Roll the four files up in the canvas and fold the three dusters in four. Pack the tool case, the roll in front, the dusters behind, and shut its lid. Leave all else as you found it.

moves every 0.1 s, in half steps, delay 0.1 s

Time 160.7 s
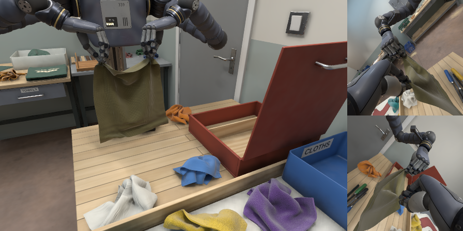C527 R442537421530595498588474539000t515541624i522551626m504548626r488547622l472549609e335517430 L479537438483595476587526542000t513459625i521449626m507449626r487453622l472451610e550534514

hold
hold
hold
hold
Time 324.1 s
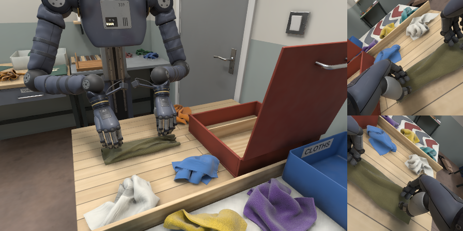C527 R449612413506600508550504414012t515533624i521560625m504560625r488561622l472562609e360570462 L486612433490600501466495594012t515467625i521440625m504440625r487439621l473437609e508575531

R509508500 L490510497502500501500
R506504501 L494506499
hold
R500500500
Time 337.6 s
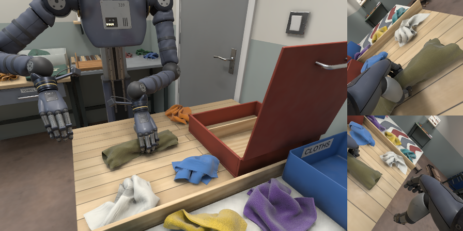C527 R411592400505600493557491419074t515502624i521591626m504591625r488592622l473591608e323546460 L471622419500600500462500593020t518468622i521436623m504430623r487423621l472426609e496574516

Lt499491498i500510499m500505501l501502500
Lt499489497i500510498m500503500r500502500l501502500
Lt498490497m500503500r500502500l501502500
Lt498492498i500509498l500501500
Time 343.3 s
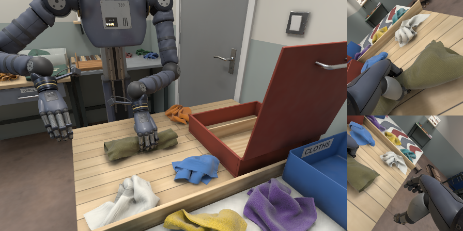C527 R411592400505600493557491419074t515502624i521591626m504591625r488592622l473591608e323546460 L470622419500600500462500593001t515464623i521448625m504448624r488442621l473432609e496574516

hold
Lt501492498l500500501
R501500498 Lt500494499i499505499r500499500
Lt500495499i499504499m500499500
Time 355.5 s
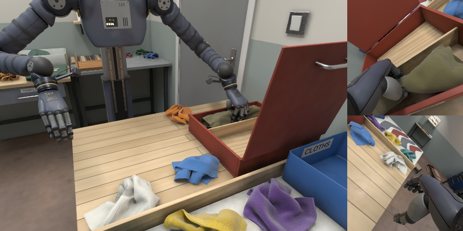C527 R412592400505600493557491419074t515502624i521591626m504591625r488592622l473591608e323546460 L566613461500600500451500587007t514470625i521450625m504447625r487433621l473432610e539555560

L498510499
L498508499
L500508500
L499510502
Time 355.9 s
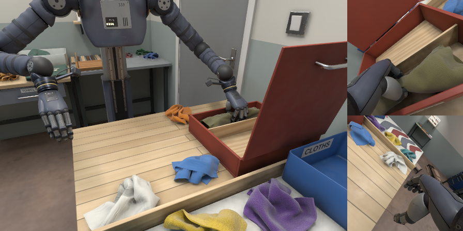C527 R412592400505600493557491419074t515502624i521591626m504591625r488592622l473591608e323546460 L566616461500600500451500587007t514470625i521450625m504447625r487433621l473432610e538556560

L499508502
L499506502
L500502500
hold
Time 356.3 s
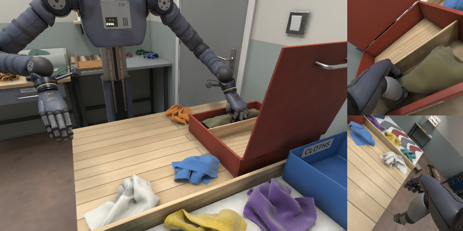C527 R412592400505600493557491419074t515502624i521591626m504591625r488592622l473591608e323546460 L566617461500600500451500587007t514470625i521450625m504447625r487433621l473432610e538556560

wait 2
L499500502
L499502502t501496500i500497501m500497501r500498500l500499500
L499502502t501503499i500487502m500488501r500495500l499495500
L497500501t501510499i500478500m500485500r500492500l500492500
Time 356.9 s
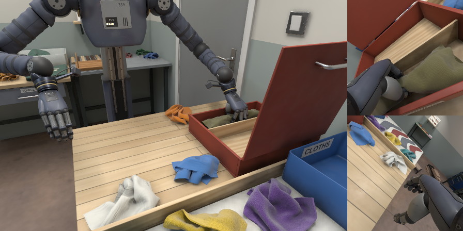C527 R412592400505600493557491419074t515502624i521591626m504591625r488592622l473591608e323546460 L566618461500600500451500587010t515470625i521447627m504443626r487431621l473430610e538557560

L498498504t500512499i500480500m500482500r500493500l500492499
L498498504t500511499i500484498m500490499l500494499
L500494500t500505500i500492498m501488500l500498500
L500492500m501488500
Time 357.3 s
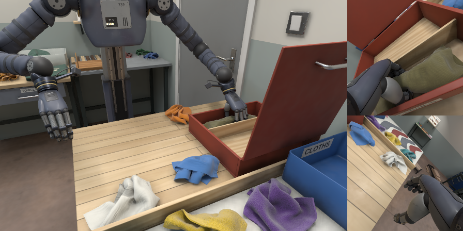C527 R412592400505600493557491419074t515502624i521591626m504591625r488592622l473591608e323546460 L566618462500600501451499587033t515478624i521426626m504434624r487424621l473422609e538556560

L499488502t499505500m500485501
L499484502498502499500t499506500m500484501
L499480502t499508500m500484501
L499478502t499509500m500483501
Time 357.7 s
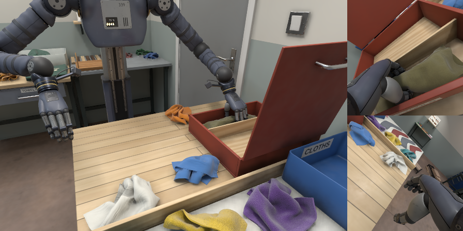C527 R412592400505600493557492419074t515502624i521591626m504591625r488592622l473591608e323546460 L566617462499600501451498587033t516476624i521425625m504431624r487424621l473422609e538556561

L498480504t499511500m500482501
L496480503t499512500m500481501
Lt499513499m500481500
Lt499514499m500480499
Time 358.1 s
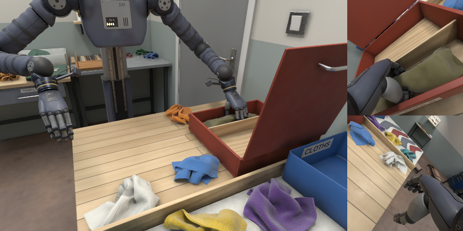C527 R412592400505600493557492419074t515502624i521591626m504591625r488592622l473591608e323546460 L566616463498600502451497587034t515477625i521425625m504429625r487424621l473422609e539555561

Lt499515499m500479499
Lt499517499m500478499
Lt499519499m500476499
L498490499t500519499m500475499
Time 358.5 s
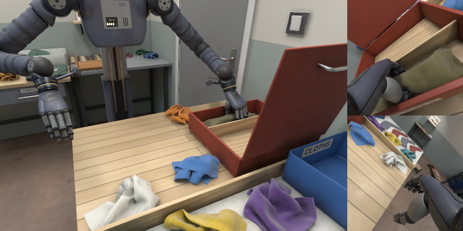C527 R412592400505600493557492419074t515502624i521591626m504591625r488592622l473591608e323546460 L566615463498600502451497587034t515477624i521425625m504430624r487424621l473422609e539555561

L500494500t500520499m500474499
L501498498t500516499m500486501r500502500l500502500
L501502498t500499500i500504500m500497501r500507500l500508500
L499504497t501484496i500510498m500503499
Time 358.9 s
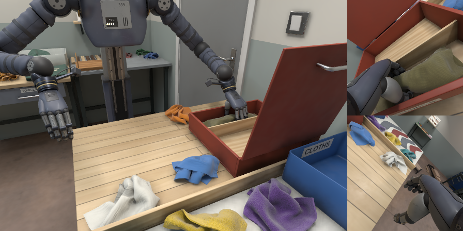C527 R412592400505600493557491419074t515502624i521591626m504591625r488592622l473591608e323546460 L566616463499600501451499587035t515479624i521427625m504432625r487428621l473426610e538556561

L499506497t503472491i499517496m500506498
L501506498t502476493m500507498r500506500l500506500
Lt501491498i500506500m500505500r500508500l500507500
L498508504t499504502i500498502m500502501r500503499l500501500
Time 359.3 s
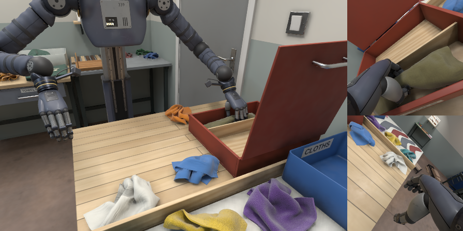C527 R411592400505600493557491419074t515502624i521591626m504591625r488592622l473591608e323546460 L566616461500600499452501588011t517465621i520440623m504439623r487430623l472430610e538556561

Lt499510503i501495503m500500502r500503499l500501499
Lt499510503r500503499l500502499
Lt499507502m500500501r500501500l500501500
Lm500501500
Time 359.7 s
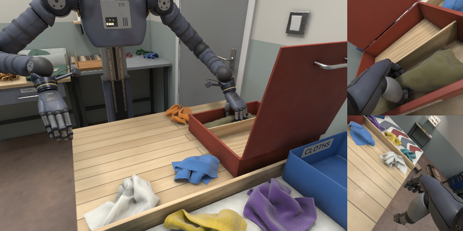C527 R411592400505600493557491419074t515502624i521591626m504591625r488592622l473591608e323546460 L566617462500600500452500588023t515474624i521435625m504438625r487433622l473431609e538556561

L498504504t499500500i500501500
L498506504t500499500m500501500
hold
hold
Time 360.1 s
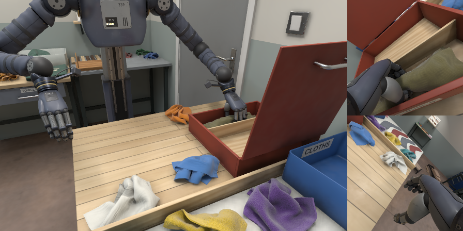C527 R412592400505600493557491419074t515502624i521591626m504591625r488592622l473591608e323546460 L566618462500600500452500588021t515474624i521436625m504439625r487432622l473430610e538556561

Lm500501500
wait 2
Li500498500m500497500l500499500
Lt500501500i500496500m500493500r500499500
Li500496500m500492500r500498500
Lm500494500
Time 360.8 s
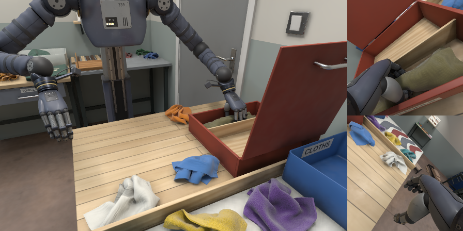C527 R412592400505600493557491419074t515502624i521591626m504591625r488592622l473591608e323546460 L566618463500600500452500587027t515475624i521432625m504433625r487431622l473429610e538556561

hold
hold
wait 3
L501498498
L501496498
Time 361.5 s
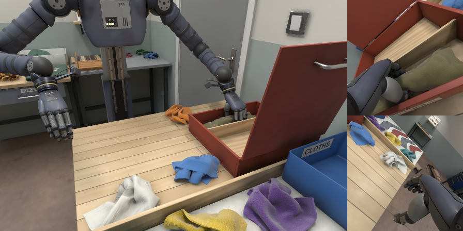C527 R411592400505600493557491419074t515502624i521591626m504591625r488592622l473591608e323546460 L566618462500600500452500587028t515475624i521432625m504432625r487430622l473429610e538556561

hold
L501498498
Lm500499500
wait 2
L500496500
L499490502m500498501
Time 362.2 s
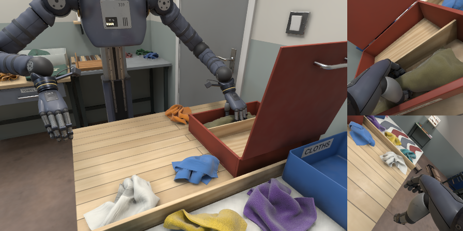C527 R411592400505600493557491419074t515502624i521591626m504591625r488592622l473591608e323546460 L566617462500600500451500587028t515475624i521432625m504432625r487430622l473429610e538556561

L499488502
L499486502
L499486502
L500486500m500501499
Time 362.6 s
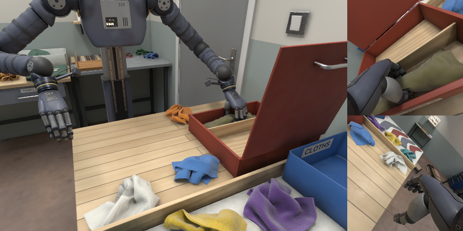C527 R411592400505600493557491419074t515502624i521591626m504591625r488592622l473591608e323546460 L566615462500600500452500587029t515475624i521432625m504430626r487430622l473429610e539555562

L500486500
L501486498
L500492500
L500496500
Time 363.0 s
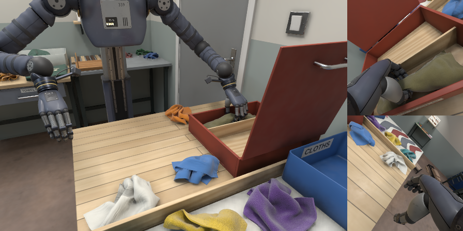C527 R411592400505600493557491419074t515502624i521591626m504591625r488592622l473591608e323546460 L566612462500600500452500587029t515475624i521432625m504432625r487430622l473429610e539554562

hold
hold
L501500498t500503500i500497500m500497500r500498500l500497500
L501498498t500511500i500489500m500489500r500490500l500489500
Lt500510500
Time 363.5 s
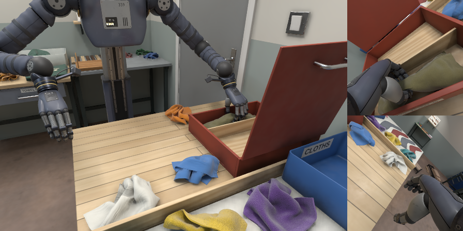C527 R411592400505600493557491419074t515502624i521591626m504591625r488592622l473591608e323546460 L566611462500600500452500587031t515477624i521430625m504430625r487429622l473428610e539554562

L500494500
L500492500
L500492500
L500492500
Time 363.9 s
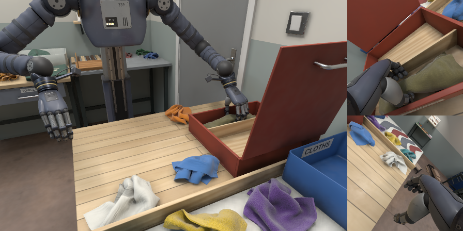C527 R411592400505600493557491419074t515502624i521591626m504591625r488592622l473591608e323546460 L566610462500600500452500587050t515485624i521421625m504421625r487421622l473418610e540554562

L500490500
L500488500
L501482498
L501476498
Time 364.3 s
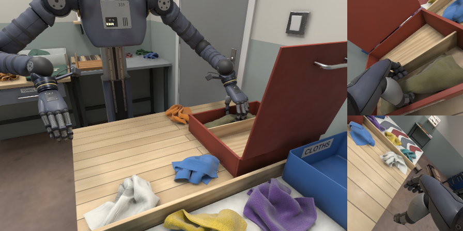C527 R412592400505600493557491419074t515502624i521591626m504591625r488592622l473591608e323546460 L566608462500600500452500587050t515486624i521421625m504421625r487421622l473418610e541553562

L500468500
L500460500
L500454500
L497452501
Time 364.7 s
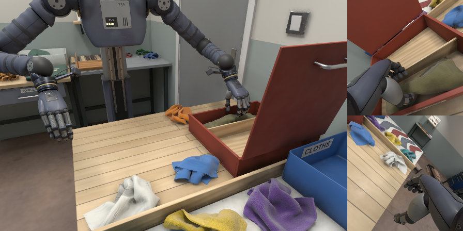C527 R412592400505600493557491419074t515502624i521591626m504591625r488592622l473591608e323546460 L566601462500600500451500587050t515486624i521421625m504421625r487421622l473418610e543550563

L498456504
L499474502
L500492500
hold
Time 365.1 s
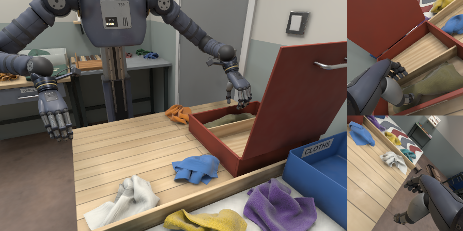C527 R411592400505600493557491419074t515502624i521591626m504591625r488592622l473591608e323546460 L565593462500600500452500587050t515486624i521421625m504421625r487421622l473418610e545548564

hold
hold
R515502501t500504500i500496500m500496500r500497500l499495501
R535504503t500512500i500489500m500488500r500489500l499488501
R555508502502502501500i500489500m500488500
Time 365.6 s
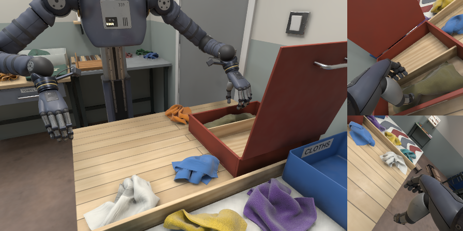C527 R414592400505600493557491419070t515504624i521589626m504590625r488591622l473588610e326548459 L565593462500600500452500587050t515486624i521421625m504421625r487421622l473418610e545548564

R570510501504502502500t500511500i500489500m500488500r500489500l500493499
R577510500t500509500i500495500m500495500l500500499
R578510503501500503500t500502500i500495500m500495500r500495500l500497500
R577512504t500503500i500496500m500496500r500495500l500497500
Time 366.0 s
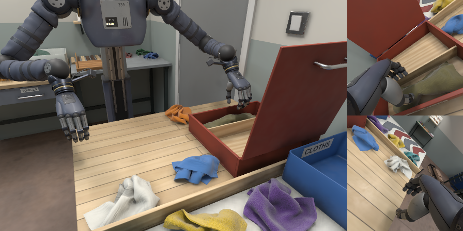C527 R429594400504600495557494418044t515517625i521577626m504577625r488578622l472579609e341558455 L566593462500600500452500587050t515486624i521421625m504421625r487421622l473418610e545548564

R575510503502500501500i500498500m500499500
R576510502502502501500t501514498i500493499m500496499
R578510503502502501500t500503500i500497500m500499500
R578512503502500501500t501512498i500492499m500496499e575514483
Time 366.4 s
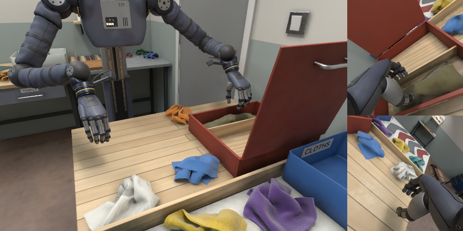C527 R445597401503600496556495417033t515524624i521572625m504573625r488574622l472576609e358564453 L566593462500600500452500587050t515486624i521421625m504421625r487421622l473418610e545548564

R576510502502500501500t500495500i500503500m500501500
R576510502502502501500t500495500
R576510502502502501500
R575510503502500501500
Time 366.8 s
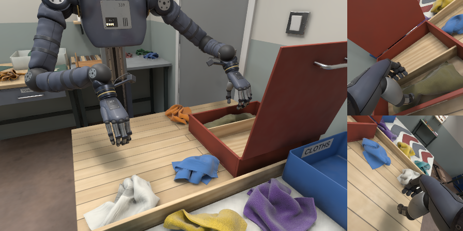C527 R462599402502600498556498417035t515522624i521573625m504573625r488574622l472576609e374566450 L566593462500600500452500587050t515486624i521421625m504421625r487421622l473418610e545548564

R575510503502500501500
R576510502502500501500
R576510502502502501500
R576510502502502501500
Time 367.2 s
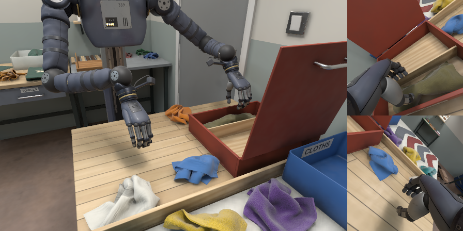C527 R480602402500600500555500417038t515520624i521574625m504573625r488574622l472576609e391565450 L566593462500600500452500587050t515486624i521421625m504421625r487421622l473418610e545548564

R575512503502500501500
R574516501502500501500
R570524501e564468491
R554542497e546466481
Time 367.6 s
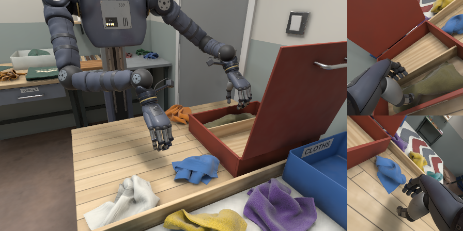C527 R496606403499600502555502416038t515520624i521574625m504573625r488574622l472576609e407560449 L566593462500600500452500587050t515486624i521421625m504421625r487421622l473418610e545548564

R537560490e537468481
R529566479e541466486
R527556471e551458489
R524534467e552456491
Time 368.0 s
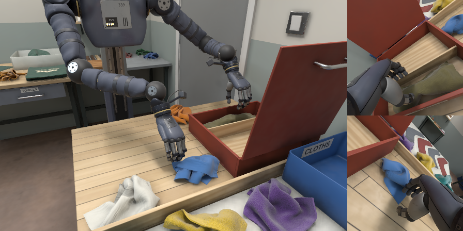C527 R503617400499600502555502416038t515520624i521574625m504573625r488574622l472576609e416552446 L566593462500600500452500587050t515486624i521421625m504421625r487421622l473418610e545548564

R519514469e546462495
R510502481
R502500492
hold
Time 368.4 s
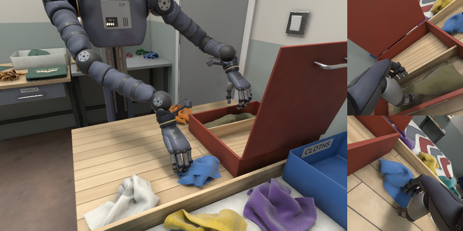C527 R507620395499600501555502416038t515520624i521574625m504573625r488574622l472576609e423546446 L566594462500600500452500587050t515486624i521421625m504421625r487421622l473418610e545548564

hold
R499498497496500498500t500503500i500497500m500497500r500495500l500496500
R500498496495500497500t500510500i500489500m500490500r500494500l500489500e490502493
R500498496494500495500t500508499i500496500m500499500l500495500e489500490
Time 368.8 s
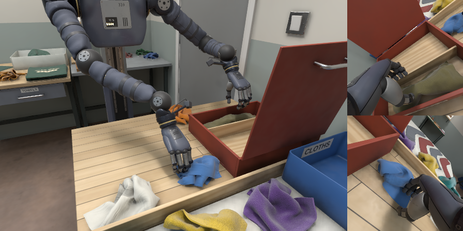C527 R506620394500600500555500416035t515522624i521572625m504572625r488572622l472574609e422547445 L566593462500600500452500587050t515486624i521421625m504421625r487421622l473418610e545548564

R499498493492500494500t500501500m500499500r500496500e489500492
R499500493493500496500t500502500i500496500m500496500r500495500l500497500
R498502495495500497500t500501501i500496500m500496500
R500502496m500495500e499494493
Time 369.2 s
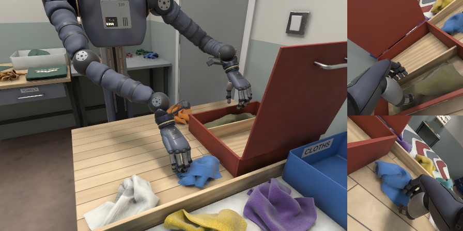C527 R507620393504600495555493417022t515528624i521565625m504565625r488565622l472567610e420547444 L566593462500600500452500587050t515486624i521421625m504421625r487421622l473418610e545548564

R499504493496500498500t500503500i500498500e500492491
Rt501512497i500493498m500496499r500495500l500495500
Rt500502500i500499500m500499500r500500499l500500499
Rt500508498i500496499m500498499r500495500l500496500
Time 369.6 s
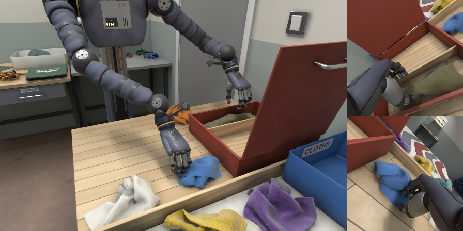C527 R507621392505600493555492417012t516534623i521560624m504562625r488562622l472563610e420546443 L566594462500600500452500587050t515486624i521421625m504421625r487421622l473418610e545548564

Rt499495501i500503501m500501500r500501500l500502500
Rt499496501m500501501r500502500l500502500
Rm500501501
R500502500
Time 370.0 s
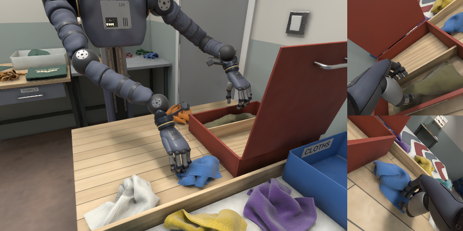C527 R507621392505600493555492417016t515531624i521562625m504563625r488563622l472565609e420546443 L566593462500600500452500587050t515486624i521421625m504421625r487421622l473418610e545548564

R500506500
R500506500
R500508500
Rt501500500 L500500500
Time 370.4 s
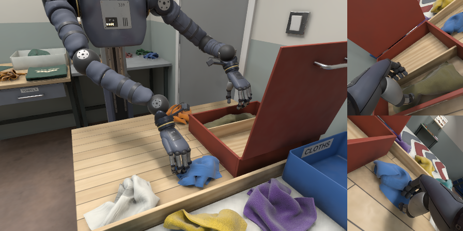C527 R507621392505600493555492417017t514531624i521562625m504563625r488564622l472565609e421546444 L566593462500600500452500587050t515486624i521421625m504421625r487421622l473418610e545548564

hold
R498510499
hold
Rt502500501
hold
Rt503500501
hold
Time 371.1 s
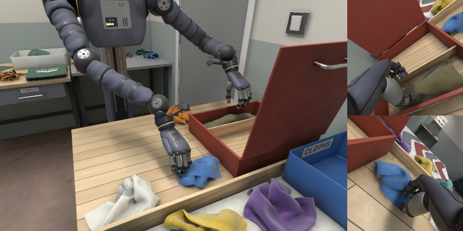C527 R507621392505600493555492417017t514531625i521562625m504563625r488564622l472565609e422546444 L565593463500600500452500587050t515486624i521421625m504421625r487421622l473418610e545548564

Rt503495500i500504500m500504500r500504500l500504500
R498508499t503485500i500513500m500512500r500510500l500512500
Rt504481500i500514500m500513500r500511500l500513500
Rt503479500m500510500r500510500
Rt502482500
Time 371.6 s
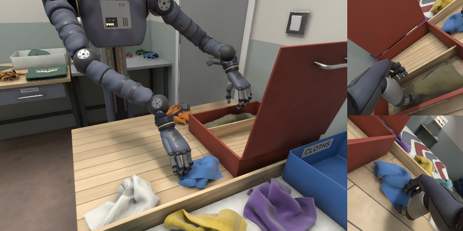C527 R507621391505600493555492417039t517521624i521575625m504575625r488575622l472578609e422546444 L566593462500600500452500587050t515486624i521421625m504421625r487421622l473418610e545548564

Rt501485500i500503500
R497510501t500489500i500501500
Rt499491500
Rt498495500m500501500r500498500l500498500
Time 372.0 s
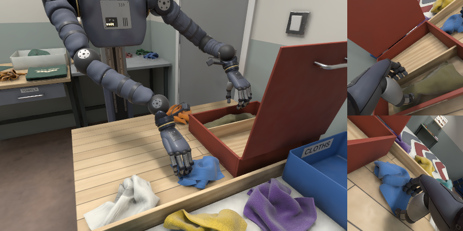C527 R507621392505600493555492417047t517514623i521577625m504575625r488577622l472579609e422545444 L566593463500600500452500587050t515486624i521421625m504421625r487421622l473418610e545548564

Rt498507501i500497500m500499500r500495500l500495500
Rt499516499i500493499m500497499r500495500
R496508500t500523497i500489499m500495499
Rt501518497i500492499m500495499r500497500l500497500
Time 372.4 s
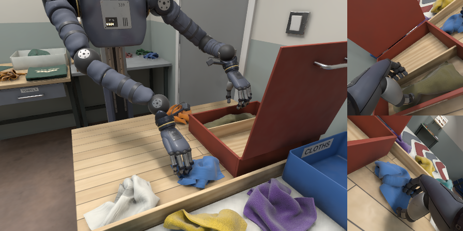C527 R507621392505600493555492417031t516526623i521571624m504573624r488572622l472574609e422546444 L566593463500600500452500587050t515486624i521421625m504421625r487421622l473418610e545548564

Rt500507499m500496500r500495500l500495500
R500504500t499498501m500496500r500493500l500494500
Rt499495502i500500501m500498501l500495500
Rt499494502m500498501r500496500l500496500
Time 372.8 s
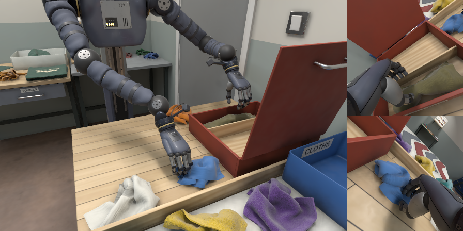C527 R507622392505600493555491417019t516534622i521567625m504568624r488565622l472568609e422546444 L566593463500600500452500587050t515486624i521421625m504421625r487421622l473418610e545548564

Rt499493502
Rm500498500r500497500l501497500
R498504499498502499500
R498502499493502496500
R500500500489500492500t500495502l500499500
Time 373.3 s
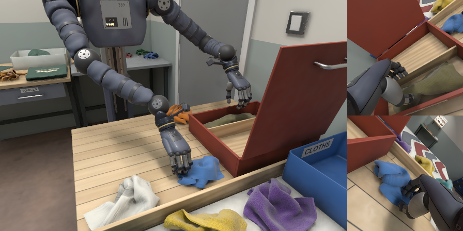C527 R507621391505600492554490417020t515531622i521567625m504566625r488562622l473565609e421546444 L566593462500600500452500587050t515486624i521421625m504421625r487421622l473418610e545548564

R500500500489500492500e486504493
R501502498492500494500t500496501
R503504495496500498500r500499500l500499500
R503504495502500501500t500498500
